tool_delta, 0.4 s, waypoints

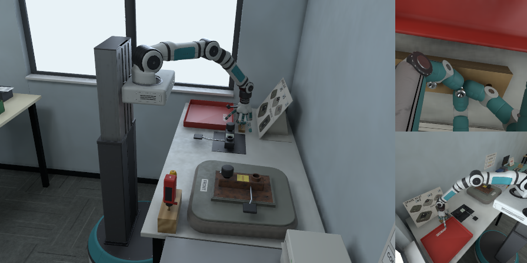R 330 931 1963, 0 100 0, 77 0 63, 3, tips 0 -10 132, 106 -35 135, 6 6 132, -6 8 132, -104 -34 137. Base. Camera 948, 2 45 89, 100 -5 0

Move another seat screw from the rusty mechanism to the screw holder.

R500500501500500500520t500489501i505499496m507510501r495507501l495498496 B500500500
